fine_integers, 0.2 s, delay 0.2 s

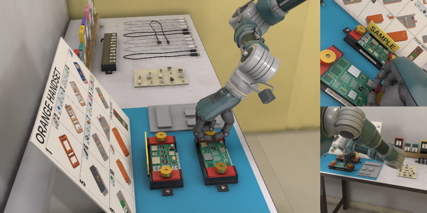R 448 7 35, 1 0 -100, 100 8 1, 1, tips 18 34 107, 19 56 108, 6 43 70, -10 41 62, -21 40 56. Base. Camera 631 740 616, -7 -84 -54, -100 9 -2
44772,723,3463,21299,22985,130,55,1774,3412,10672,1857,5602,10784,642,4332,6972,-976,4075,6227,-2108,4022,5583,0,0,0

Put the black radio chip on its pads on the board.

44812,631,2776,21287,23029,132,0,1778,3549,10622,1943,5447,10656,637,4344,6999,-983,4076,6244,-2070,4025,5581,1,-4,-5
